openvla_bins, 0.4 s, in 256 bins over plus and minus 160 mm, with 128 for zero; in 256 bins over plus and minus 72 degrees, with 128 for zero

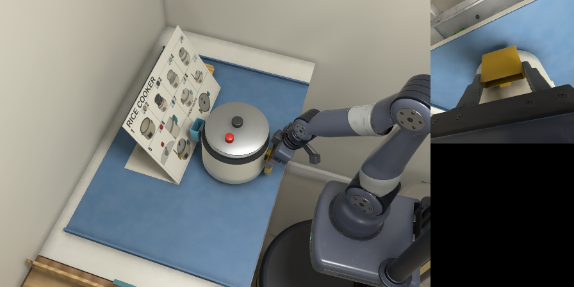R 177 35 1416, -33 38 87, -41 77 -49, 69. Base. Camera 2199, 0 -53 -85

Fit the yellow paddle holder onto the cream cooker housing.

128 129 130 128 128 128 138 128 128 128
